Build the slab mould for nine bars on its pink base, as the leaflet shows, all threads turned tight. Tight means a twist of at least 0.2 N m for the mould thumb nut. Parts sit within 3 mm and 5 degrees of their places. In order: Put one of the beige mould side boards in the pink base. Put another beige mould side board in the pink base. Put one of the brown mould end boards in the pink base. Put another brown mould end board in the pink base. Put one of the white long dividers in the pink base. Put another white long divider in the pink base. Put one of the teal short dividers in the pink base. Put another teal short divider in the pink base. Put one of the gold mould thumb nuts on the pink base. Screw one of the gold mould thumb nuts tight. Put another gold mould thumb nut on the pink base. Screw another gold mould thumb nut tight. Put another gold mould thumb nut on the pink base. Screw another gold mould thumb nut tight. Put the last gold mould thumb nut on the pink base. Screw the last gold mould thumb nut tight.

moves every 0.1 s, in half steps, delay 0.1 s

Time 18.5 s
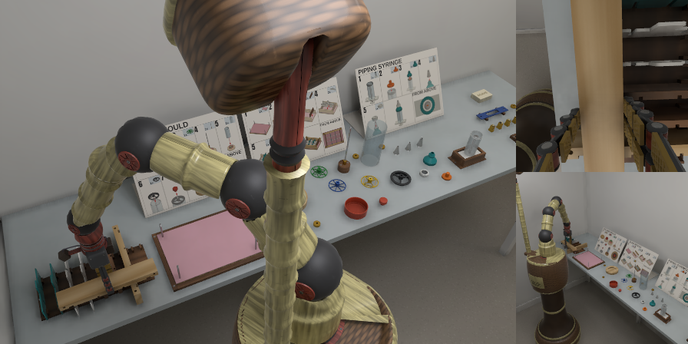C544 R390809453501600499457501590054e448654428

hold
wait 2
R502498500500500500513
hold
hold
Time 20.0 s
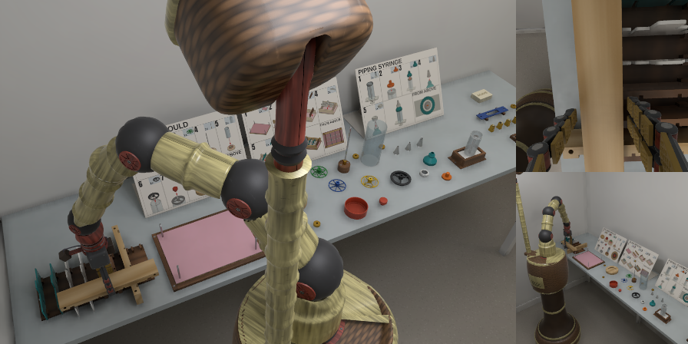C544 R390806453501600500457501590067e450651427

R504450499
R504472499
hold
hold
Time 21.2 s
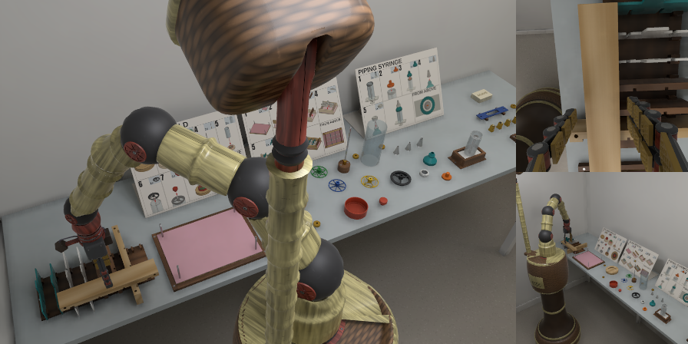C544 R391798453501600500457501590067e452647426

R506498492505494513475
R508500484512486526500
R515500476516482531500
R513498476516480531500
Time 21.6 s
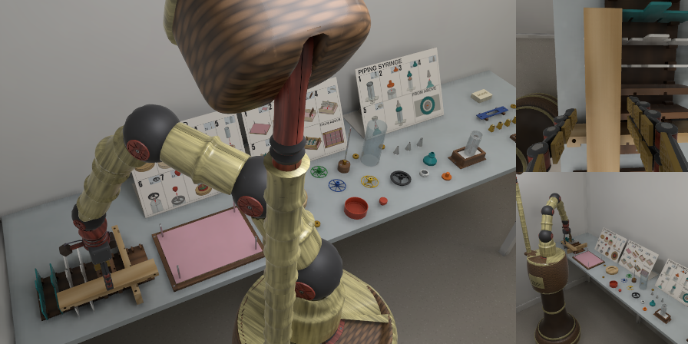C544 R391799451490599505452491587066e455644424

R511500479516482531500
R510502481517482529500
R508500484514486523500
R507500486510490518500
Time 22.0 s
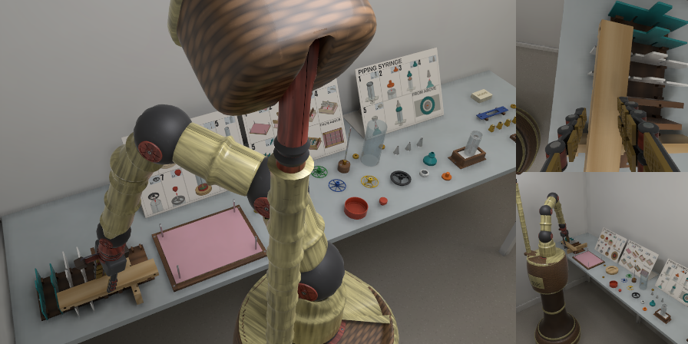C544 R393799446469594513445471578042e460641420

R508498490510492516500
R507500488509492514500
R507498488509492514500
R506500488507492513500
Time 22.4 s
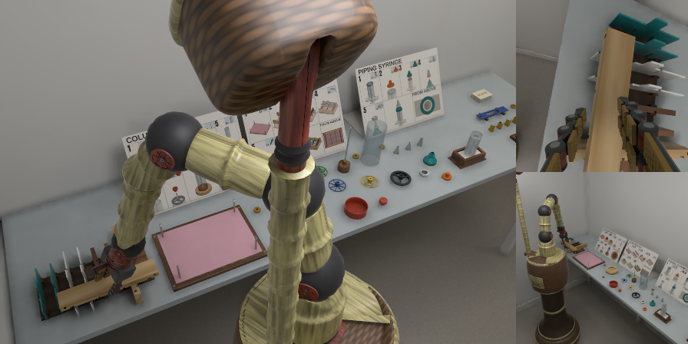C544 R394800444458589516444461573042e466643417

R505500486508492515500
R507500484508490515500
R510500489512490516500
R510498489515490521500
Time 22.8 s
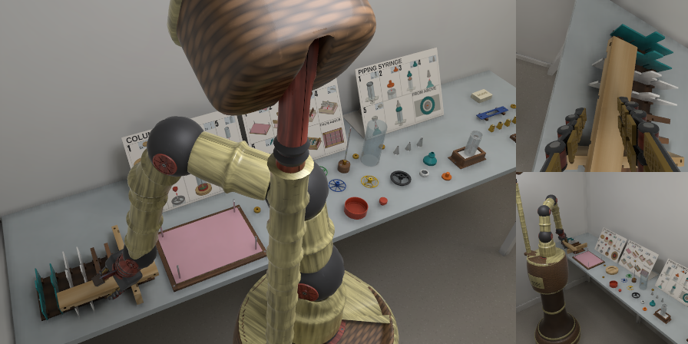C544 R394800441449584518444451567042e467644416

R513500485519488526500
R513502478521484530500
R511504479525488529500
R510506479531498528500
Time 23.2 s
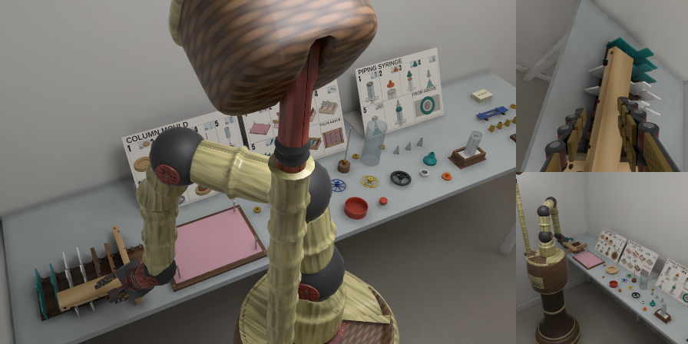C544 R396801438431568524450431552042e466652413

R508508484537508524500
R511512485542518523500
R508514492544524521500
R511518495543530519500
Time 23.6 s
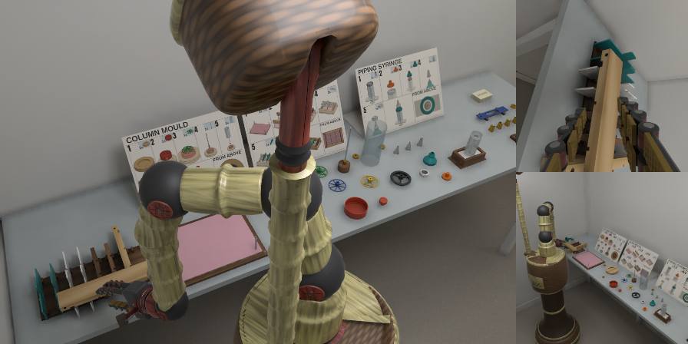C544 R397803435426551544464415537042e461662405

R506518501541532519500
R505518503538536520500
R504518507534538521500
R502518510531540519500
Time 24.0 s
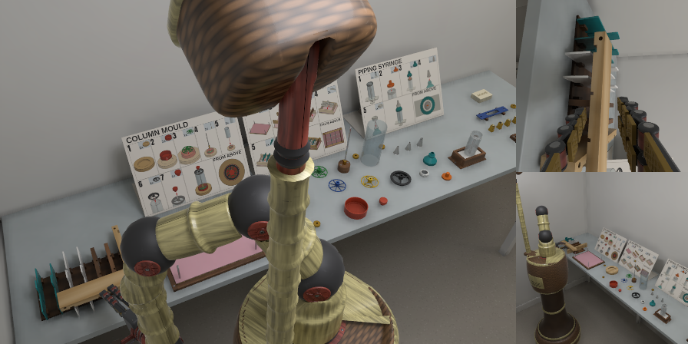C544 R398807435434526570481403518042e453682389

R502520510527540518500
R500518510525538519500
R502516508518532516500
R503508505511518510500
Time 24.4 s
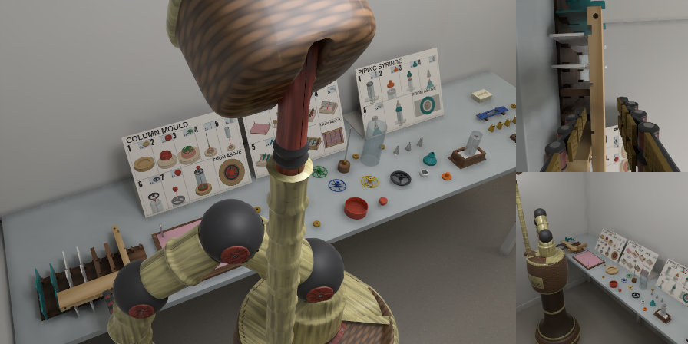C544 R398812438453503588497400502042e447703379

hold
R504496501
hold
hold
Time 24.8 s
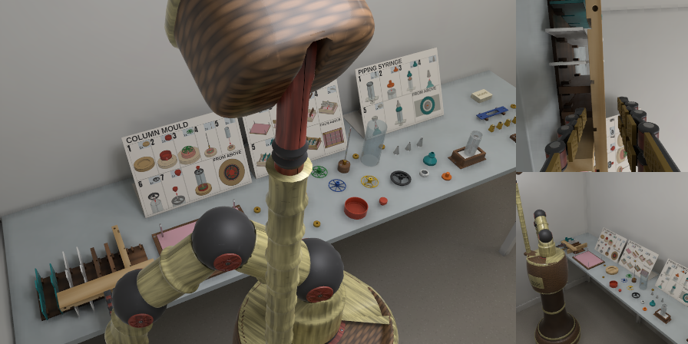C544 R398812438457500590500400500042e446709378

hold
hold
hold
hold
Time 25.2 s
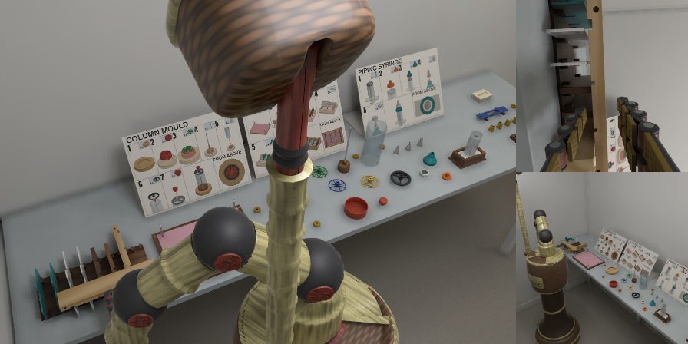C544 R398813438457500590499400500042e446709378

hold
R502498501
hold
Re560516513
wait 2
R496498511
R489500523
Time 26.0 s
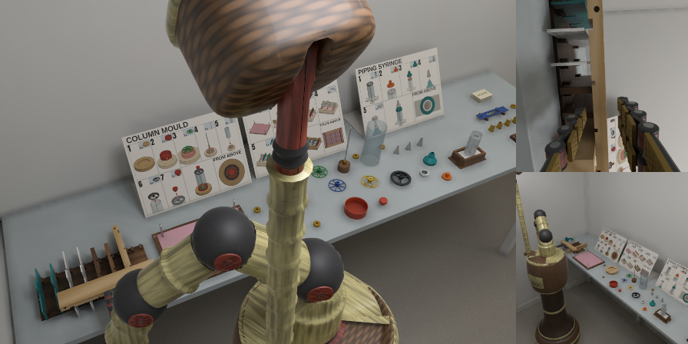C544 R397813438457500590499400500042e446710378

R485500530
R486498530
R488496527
R491496525
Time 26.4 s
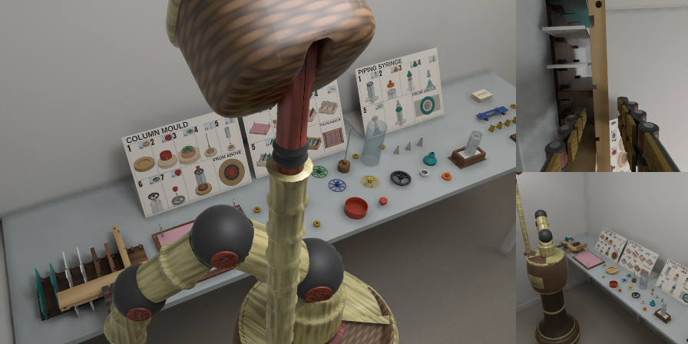C544 R394813443457500590499400500042e444711382

R495496515
R501496506500502500500
hold
hold
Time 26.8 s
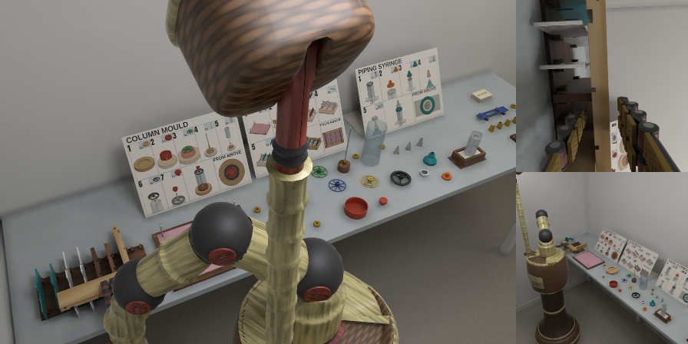C544 R393813447458500591499400500042e444711385

hold
R504496501500500500460
R504496501500500500460
R502496501500500500460
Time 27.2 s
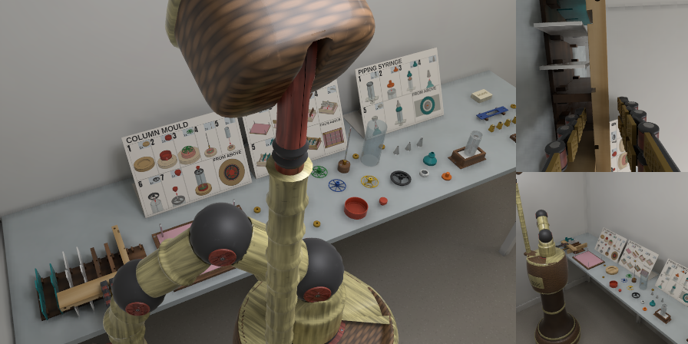C544 R393813447458500591499400500042e444711385

hold
hold
hold
R504498499500500500464
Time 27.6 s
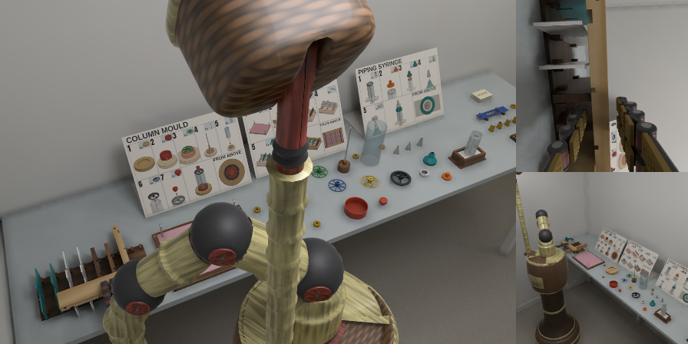C544 R393813447458500591499400500032e444711385

hold
hold
hold
hold
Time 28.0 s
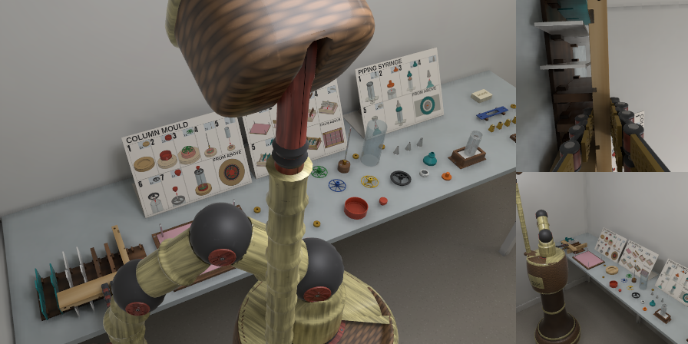C544 R393814447458500591499400499020e444711385

hold
R502490501
R504478501
R502462500
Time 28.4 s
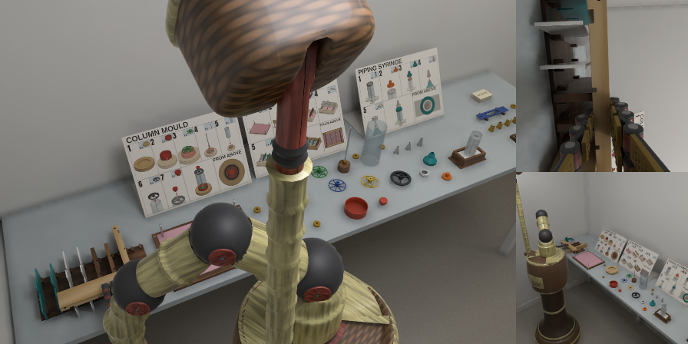C544 R393813447458500591499400500019e444711385

R502446500500500502500
R501440498496494499500
R501446498488484493500
R503458497480474486500
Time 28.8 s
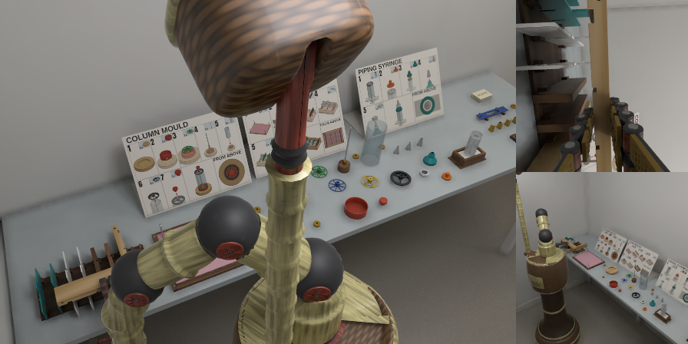C544 R393805446456502590499400501019e445701385

R503472497476466485500
R503480495472464484500
R503482493470466485500
R501474494466468485500
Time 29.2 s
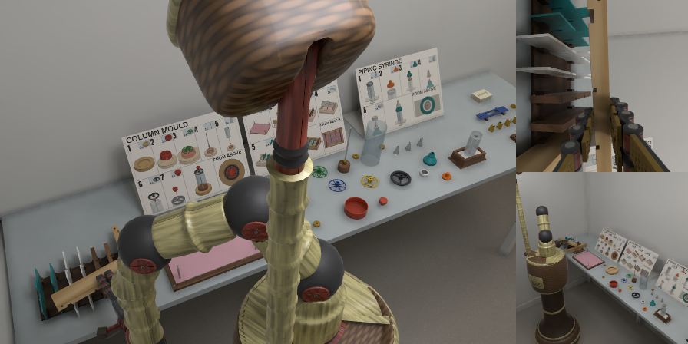C544 R393799445439521577486402516019e452681392

R503466493463468484500
R503458493459470483500
R503454493457472483500
R501452494457476483500
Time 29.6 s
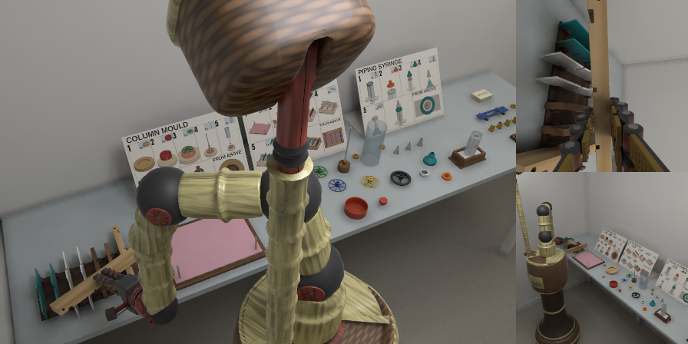C544 R393794443428545553470411535019e463660403

R501454496457480481500
R501462498462490478500
R502472501469502474500
R500482500475510473500
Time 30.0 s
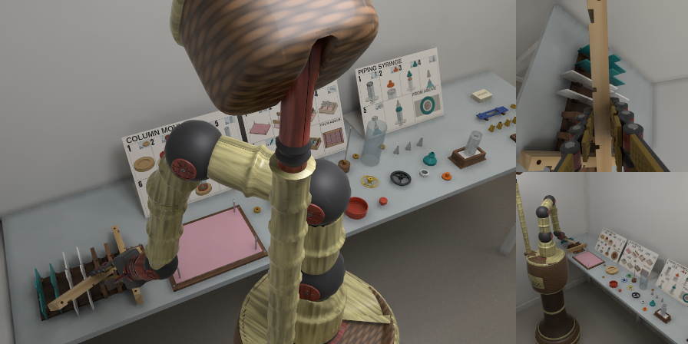C544 R394786442430566527454429553019e476642412

R500486500477514473500
R500490502479514472500
R501492504479514472500
R501494504482512475500
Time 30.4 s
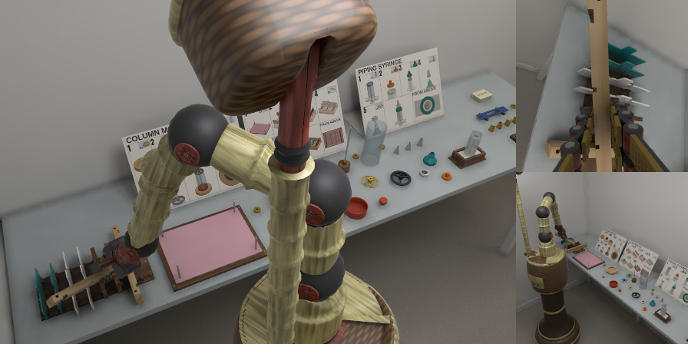C544 R394784442447582520447449567019e477634412

R501494504488510482500
R500498502493508489500
R500496502496506491500
R500496502496506491500
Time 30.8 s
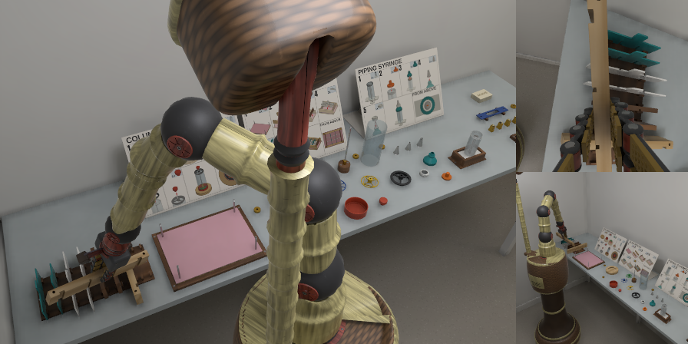C544 R394784443460590515446464576019e474632413

R501496504496506491500
R503502497493506489500
R503502497491508486500
R501500504490510484500
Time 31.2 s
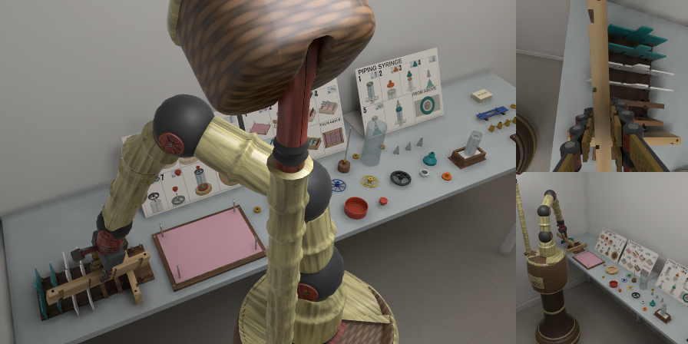C544 R394785443467594513446471579019e471632414

R500496508490510482500
R502490508488512476500
R502482508487516472500
R500478508487518470500
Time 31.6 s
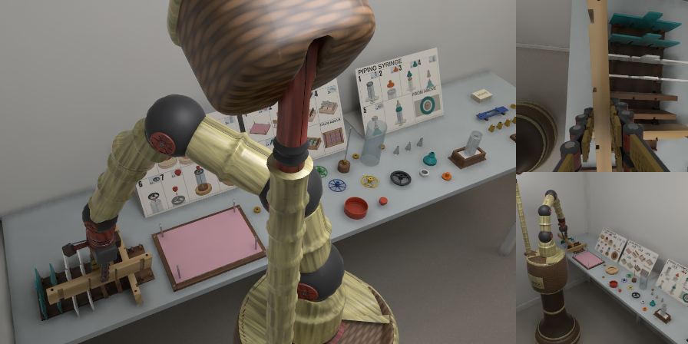C544 R393784444484599506450487586019e465634417

R500480508487516472500
R501486504490510484500
Re455488519
R504494499500500500500
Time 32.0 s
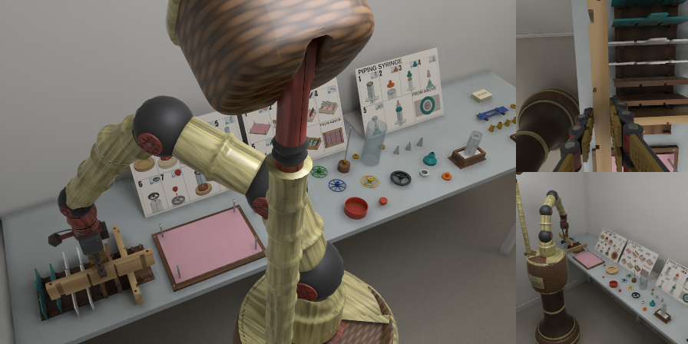C544 R393782445500600500457500590019e461636419

hold
hold
hold
hold
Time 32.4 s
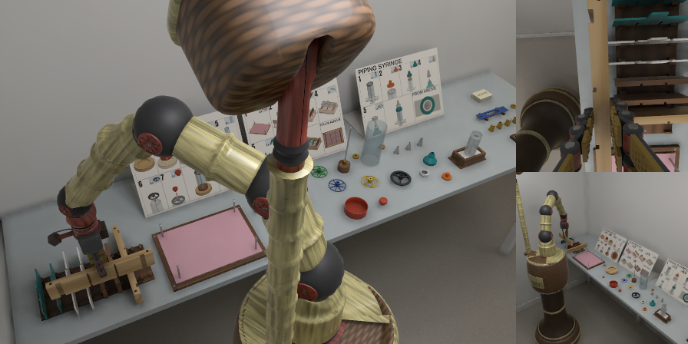C544 R393782445500600500457500590019e461636419

hold
R504498501
hold
hold
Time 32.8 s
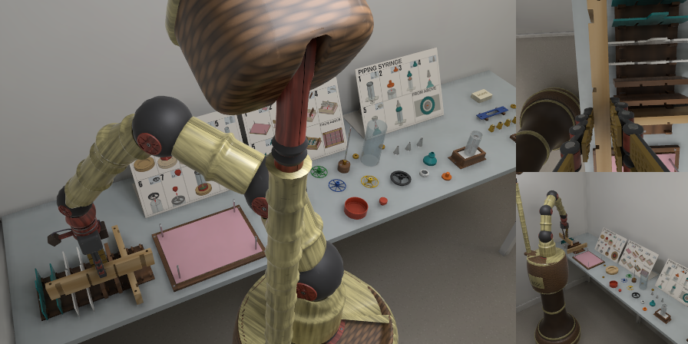C544 R393782445500600500457500590019e461636419

hold
R516490517
R531486536
R552488566
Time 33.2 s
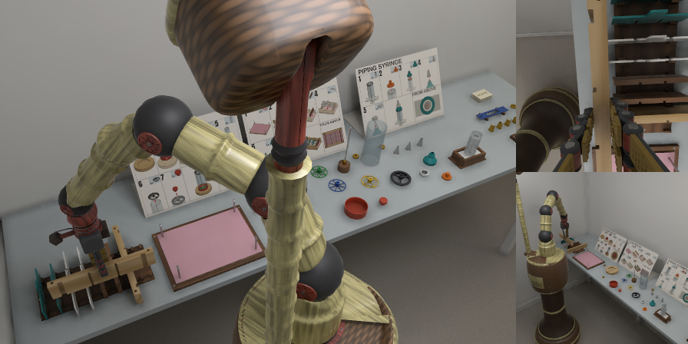C544 R394782447500600500457500590019e461636420

R568494587500502500500
R582498604
R587500607
R587498609
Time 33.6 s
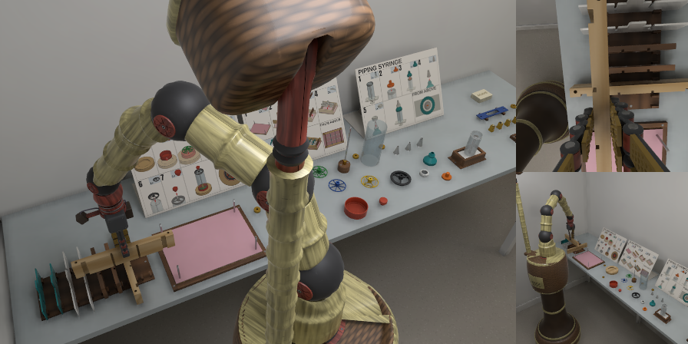C544 R408781465500600499458501591019e468634428

R585498607
R585498609
R587498609
R588498611
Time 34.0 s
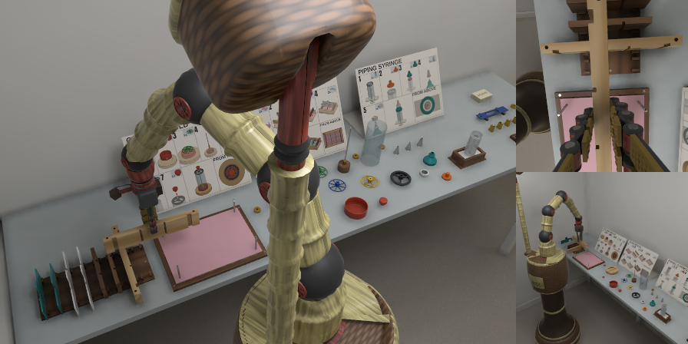C544 R425782487500600499458501591019e476634439

R588498611
R588500611
R585502607
R571520592
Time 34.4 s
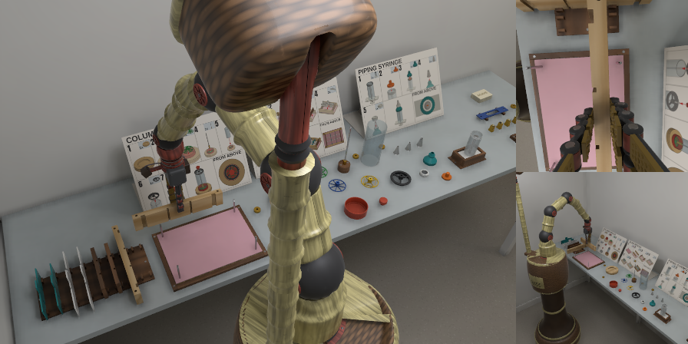C544 R444783511499600499458501591019e487636454

R556540571
R533554537
R511550512
R499530496
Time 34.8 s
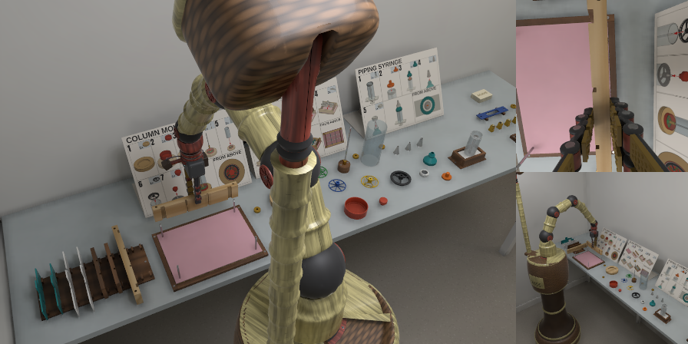C544 R452793522500600499458501591019e488644462

hold
hold
hold
hold
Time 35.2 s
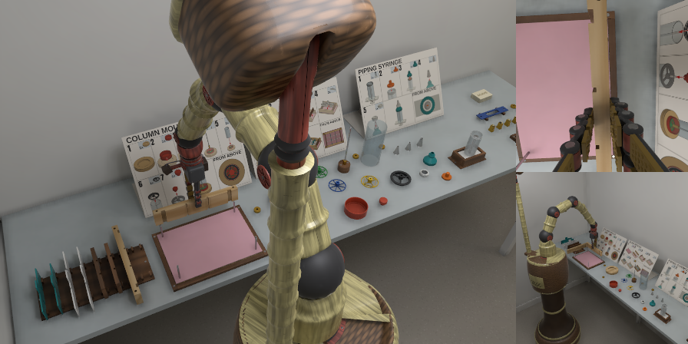C544 R452794521500600499458501591019e488645462

hold
hold
R497494497
hold
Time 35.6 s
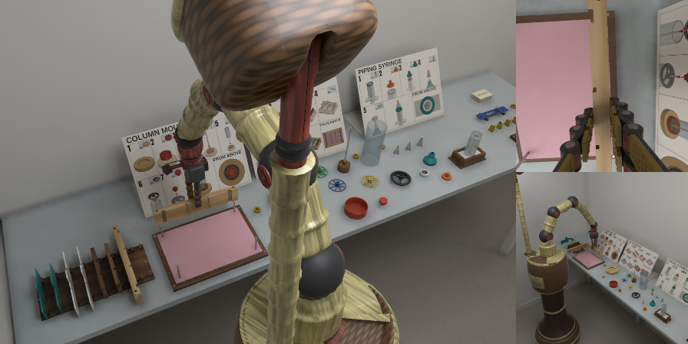C544 R451794521500600499458501591019e488645463

hold
hold
R503498497502498500500
R506502499504498499500
R506502499
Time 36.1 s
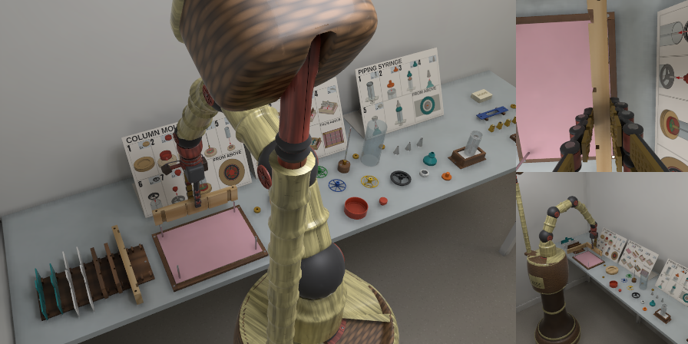C544 R451794521500600500457500590019e488645462

R503502497
R501502498
R501502498
R501500498
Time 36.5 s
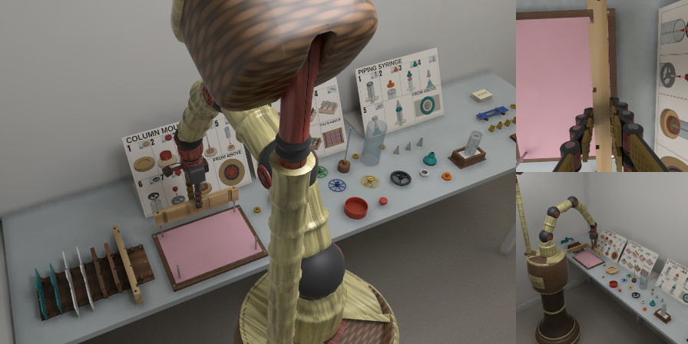C544 R452796521501600501457499590019e487646462

R501502498
R501502496
R501504498
hold
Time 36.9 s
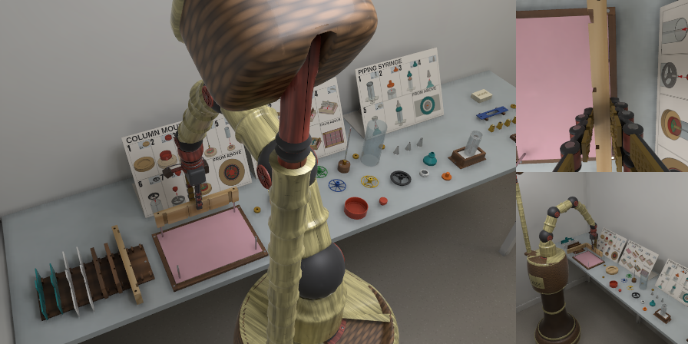C544 R452797521501600501457499590019e487646463

hold
hold
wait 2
R501494496
hold
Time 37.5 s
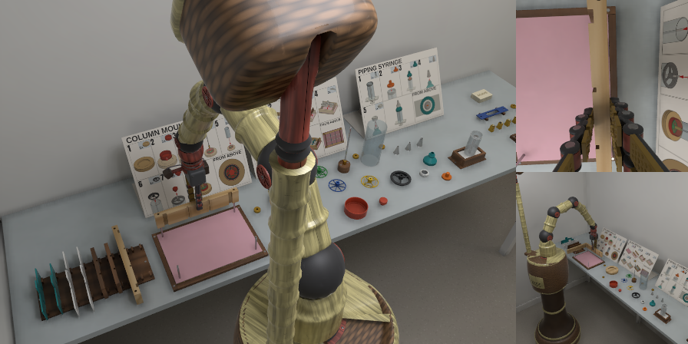C544 R452798521500600501457499590019e487647463

hold
hold
R501516496
R501538496
R501556496
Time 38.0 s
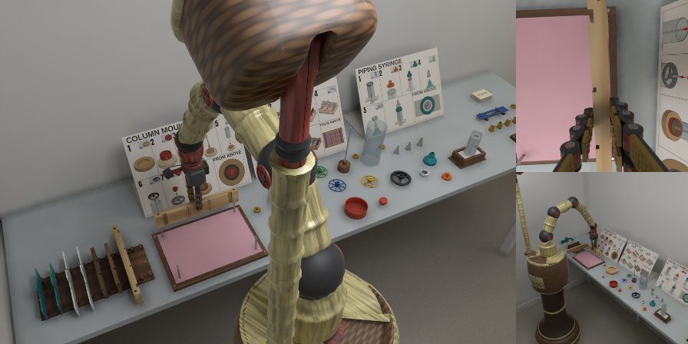C544 R452799521500600501457499590019e486648464

R501568498
R503584495
R501568498
R503522497
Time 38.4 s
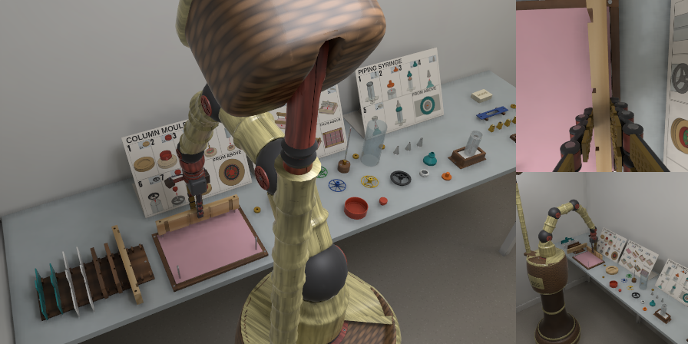C544 R452810521501600501457499590019e484656468

R505498495
hold
hold
hold
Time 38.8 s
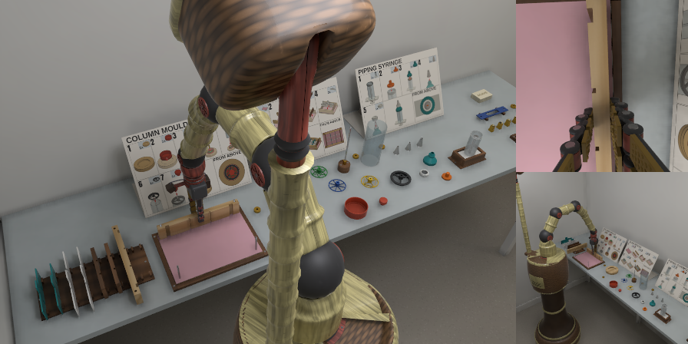C544 R452813521500600501457499590019e484657468

R501502496
R501502496
hold
R501496496
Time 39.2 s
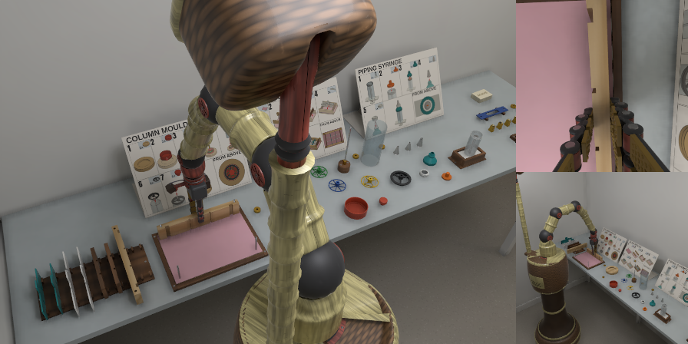C544 R452814521500600501457499590019e484658469

hold
hold
R501498496498500500513
hold
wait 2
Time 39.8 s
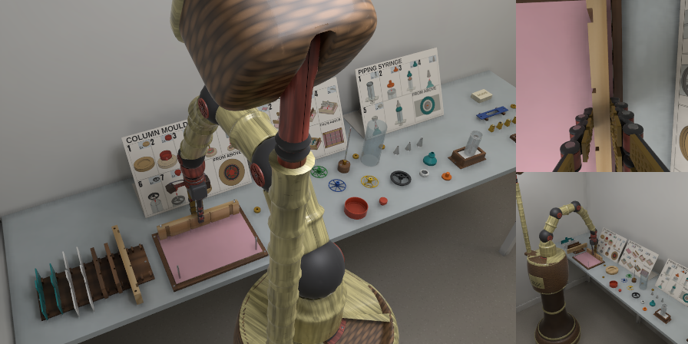C544 R452814521501600500457500590019e484658469

hold
hold
hold
hold
R500472498
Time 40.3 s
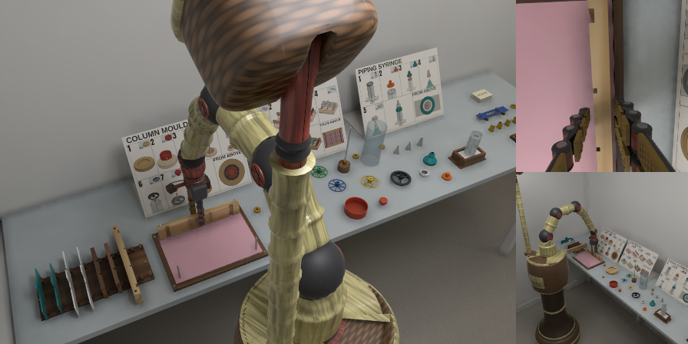C544 R452814521500600500457500590032e484658469

R497446495502498500500
R484420485502486500500
R468420468500470500500
R444442454500452500500
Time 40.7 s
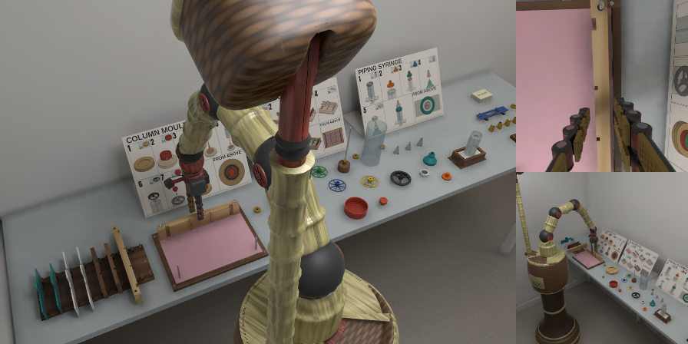C544 R451806520500600501454500589032e485652465

R429474441500438498500
R421498434497432497500
R419500435498432499500
R421498434498432500500
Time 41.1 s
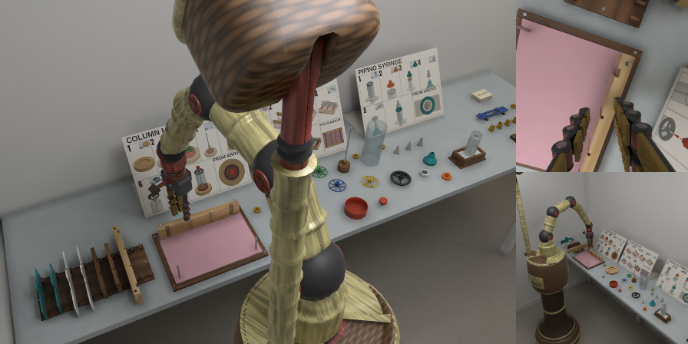C544 R438799510501600501424500565032e479647457

R423496434500432500500
R423494434500432500500
R421496434498432500500
R419496437499434502500
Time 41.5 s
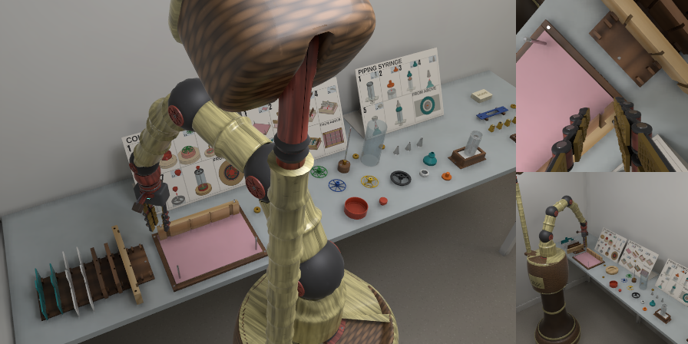C544 R422799497502600501403501523032e470648450

R421498436499434502500
R426500437498436500500
R431504442498440500500
R449520457498458500500
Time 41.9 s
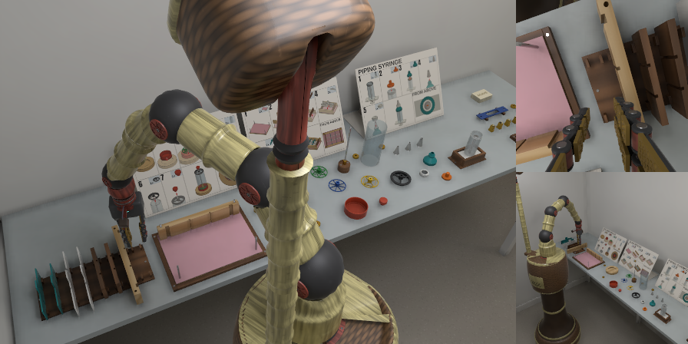C544 R405799484501600501403502477032e461650443

R469534472499476502500
R489528488
hold
hold
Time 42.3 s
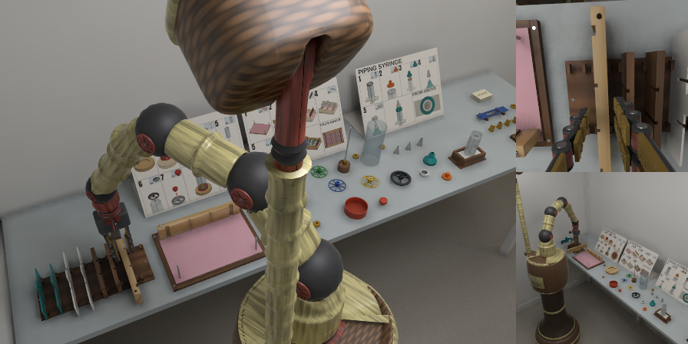C544 R397805478501600500410501457032e455655440

hold
R502496500500500500500
hold
hold
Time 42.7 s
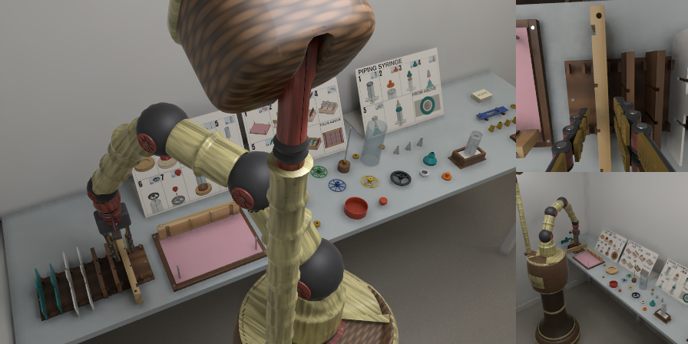C544 R397804478501600500410501457032e455655440

R502522501
R501544504
R502560501
R500552502
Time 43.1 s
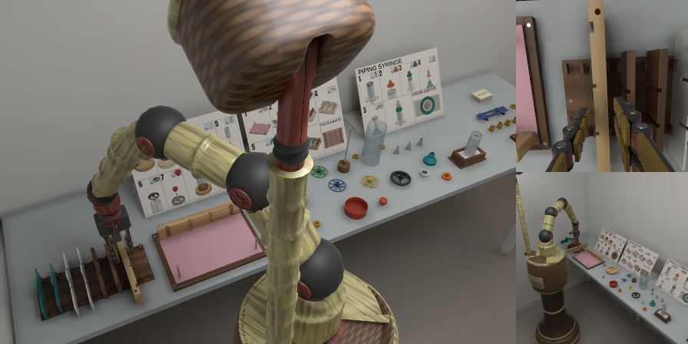C544 R397809478501600500410501457032e453659441

R504532499
hold
R504494499
hold
